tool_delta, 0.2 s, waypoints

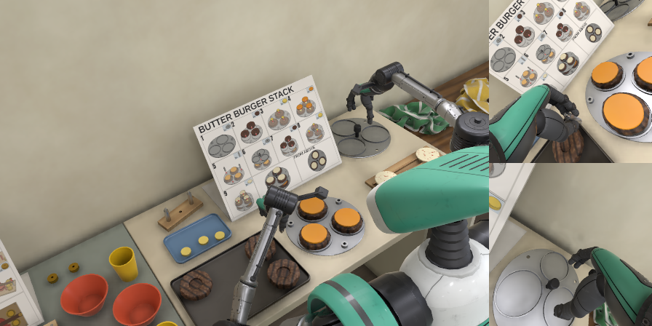R 283 940 1322, 1 100 0, -45 0 89, 80, tips 15 -1 124, 23 94 125, 7 94 125, -10 40 66, -21 39 60. L -7 960 880, 0 100 1, 19 1 -98, 5, tips 15 -37 124, 24 -56 126, 6 -57 125, -10 -43 56, -22 -42 51. Base. Camera 1038, -7 64 76, 99 11 0

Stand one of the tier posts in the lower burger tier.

R500500500500500500501t500500500i500500500m500500500r500500500l500500500 L553521499499500503495t501490496i498507497m501503499r500500500l500500500 B500500500
